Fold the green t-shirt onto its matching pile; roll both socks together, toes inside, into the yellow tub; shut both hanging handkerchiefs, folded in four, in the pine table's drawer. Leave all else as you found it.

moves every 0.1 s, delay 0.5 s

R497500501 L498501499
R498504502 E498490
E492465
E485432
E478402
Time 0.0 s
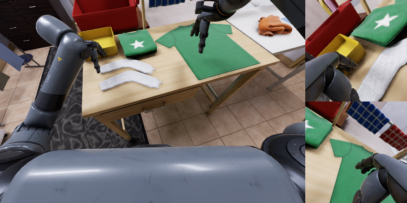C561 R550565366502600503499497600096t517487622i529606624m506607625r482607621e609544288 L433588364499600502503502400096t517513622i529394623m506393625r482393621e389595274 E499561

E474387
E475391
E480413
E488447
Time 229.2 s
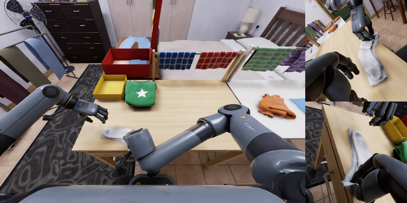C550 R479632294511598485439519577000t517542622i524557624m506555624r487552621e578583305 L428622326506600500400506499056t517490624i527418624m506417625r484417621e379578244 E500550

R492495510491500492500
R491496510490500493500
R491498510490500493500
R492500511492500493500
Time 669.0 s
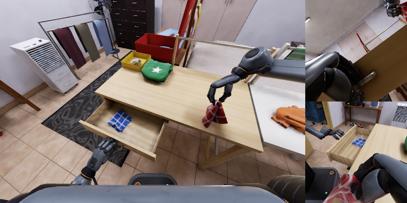C550 R577593332499584446406518530000t518544621i525559624m506557623r487553621e620525273 L447652301536557574476582448022t517473624i525434625m506434625r486434621e432596184 E500550

R462504477498499499500
R463505477498499499500
R466507479498499499500
R470508482498499499500e492496512
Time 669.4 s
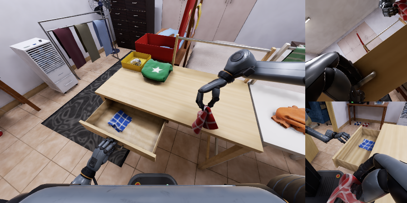C550 R562593324502581441406522526000t518544621i525559624m506557623r487553621e619524274 L447652301536557574477582448022t517473624i525434625m506434625r486434621e432596183 E500550

R475508487499499499500
R480510491499499499500
R486516495499499499500
R490523498
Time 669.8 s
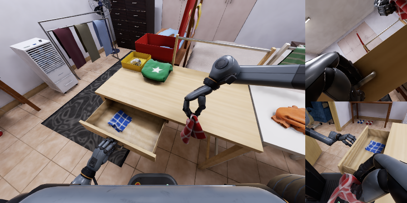C550 R545595314506579439406526524000t518544621i525559624m506557623r487553621e618523276 L447652301536557574477582448022t517473624i525434625m506434625r486434621e432596184 E500550

R492532500
R492539500
R493541500
R495539500
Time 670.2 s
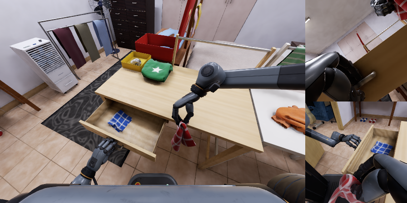C550 R534599307509577437406528521000t518544621i525559624m506557623r487553621e614522283 L447652301536557574477582448022t517473624i525434625m506434625r486434621e432596183 E500550

R497530499
R498520500
R499510500
hold
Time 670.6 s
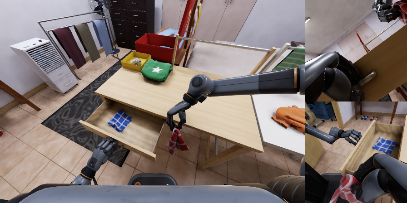C550 R530612307510577436406529520000t518544621i525559624m506557623r487553621e610527290 L447651301536557574477582448022t517473624i525434625m506434625r486434621e432596183 E500550

hold
hold
hold
hold
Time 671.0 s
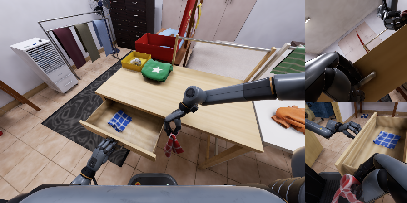C550 R528626307509577436406528520000t518544621i525559624m506557623r487553621e607534296 L447651301536557574476582448022t517473624i525434625m506434625r486434621e432596183 E500550

hold
hold
Lm500500501
R498501501501500499500
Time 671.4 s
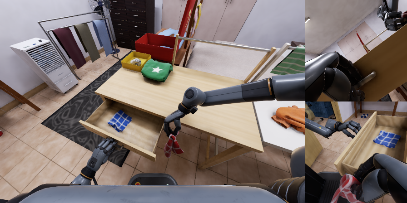C550 R528626307509577437406528521000t518544621i525559624m506557623r487553621e607535296 L447652301536557574477582448022t517473624i525434625m506434625r486434621e432596183 E500550

R495501503501500498500
R491502507502499497500
R485504510502498497500 Lm500499499
R481506512502499497500
R479507514502499497500
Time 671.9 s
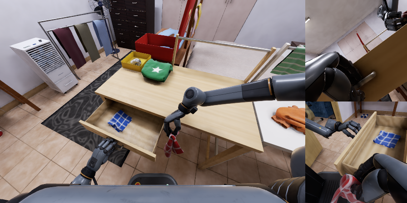C550 R528626307509577437406528521000t518544621i525559624m506557623r487553621e607535296 L447651301536557574477582448022t517473624i525434625m506434625r486434621e432596183 E500550

R478507514502499497500
R479506512502499497500
R480506510503499497500
R481507508503501497500
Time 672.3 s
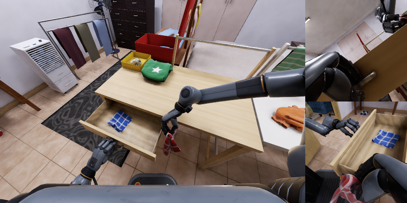C550 R524627310513578439407531520000t518544621i525559624m506557623r487553621e603534300 L447651301536557574477582448022t517473624i525434625m506434625r486434621e432596184 E500550

R482508508503502496500
R483508507504502496500
R485507506504502496500 Lm500499501
R489505504503503496500
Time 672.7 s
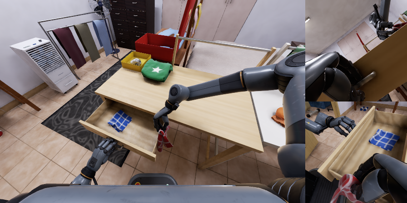C550 R515630315518579441409535520000t518544621i525559624m506557623r487553621e593536307 L447652301536557574476582448022t517473624i525434625m506434624r486434621e432596183 E500550

R493503503503502497500
hold
hold
hold
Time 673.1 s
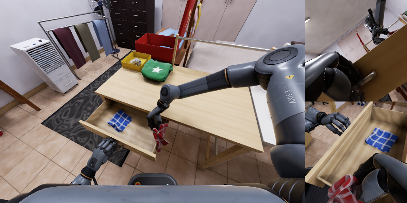C550 R507634319521580444411540523000t518544621i525559624m506557623r487553621e583536312 L447652301536558574476582448022t517473624i525434625m506434624r486434621e432596183 E500550

hold
hold
hold
hold
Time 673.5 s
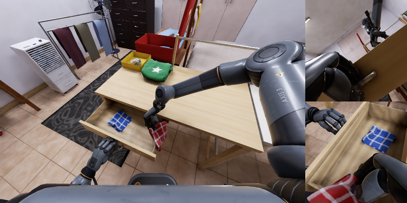C550 R503636321523581447414543527000t518544621i525559624m506557623r487553621e578535314 L447652301536557574477582448022t517473624i525434625m506434625r486434621e432596183 E500550

hold
hold
hold
hold
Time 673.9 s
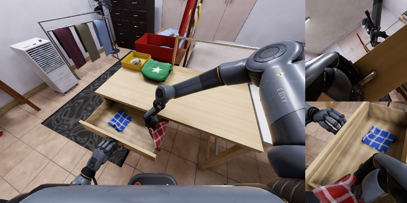C550 R503635320523581447413542527000t518544621i525559624m506557623r487553621e578535314 L447652301536557574477582448022t517473624i525434625m506434625r486434621e432596183 E500550

hold
hold
R499503500502500498500 Lm500500499
R497507501505501497500
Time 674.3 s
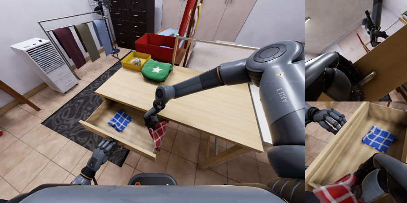C550 R503635320523581447413542527000t518544621i525559624m506557623r487553621e578535313 L447652301536557574477582448022t517473624i525434625m506434625r486434621e432596183 E500550

R493511502506501497500
R491515502506500497500
R490518503506500497500 Lm500499501
R490518504507500496500
R489516504507500496500
R488514504506501497500
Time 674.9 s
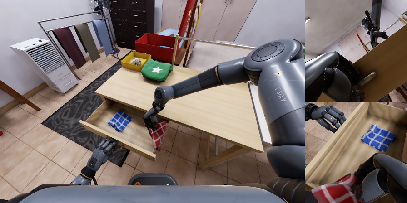C550 R503637321525582449415543529000t518544621i525559624m506557623r487553621e576534314 L447651301536557574477582448022t517473624i525434625m506434624r486434621e432596183 E500550

R487512505505500498500
R487509506504499499500
R485508506503498499500
R483508506
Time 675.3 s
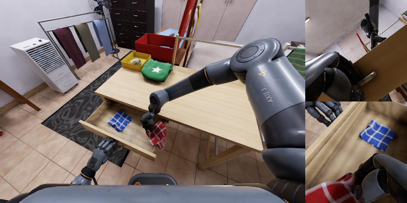C550 R499644322528585456417545532000t518544621i525559624m506557623r487553621e567534316 L447652301536557574476582448022t517473624i525434625m506434624r486434621e432596183 E500550

R482507507503499500500
R482506507503499499500
R484506506503498499500
R486505505503498499500
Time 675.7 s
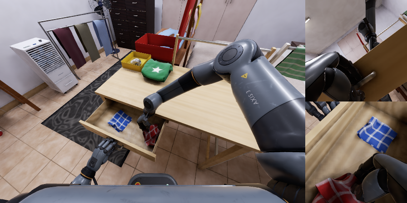C550 R493650325532587463419546536000t518544621i525559624m506557623r487553621e558536317 L447652301536557574476582448022t517473624i525434625m506434625r486434621e432596183 E500550

R490503504503499499500
R493502503503499500500
hold
hold
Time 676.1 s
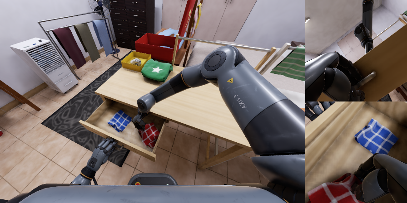C550 R486653328534588467419546536000t518544621i525559624m506557623r487553621e550539317 L447651301536557574476582448022t517473624i525434625m506434625r486434621e432596183 E500550

hold
hold
hold
hold
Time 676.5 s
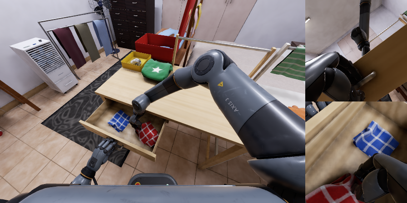C550 R481655330536589471418545536000t518544621i525559624m506557623r487553621e544541317 L447652301536557574477582448022t517473624i525434625m506434625r486434621e432596183 E500550

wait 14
R503496499500500501500
R506490498500500503500
R509484497500499505500
R511479495499499505500
R512476495499500504500
R512474495499500504500
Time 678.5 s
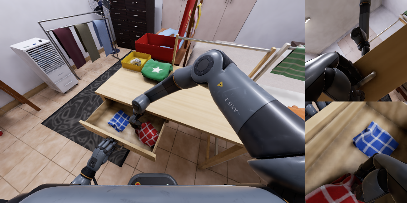C550 R481655330536589472418545536000t518544621i525559624m506557623r487553621e544541317 L447652301536557574477582448022t517473624i525434625m506434625r486434621e432596183 E500550

R511472495498500506500
R511470497497500507500
R511468497496500508500
R510466497496500508500
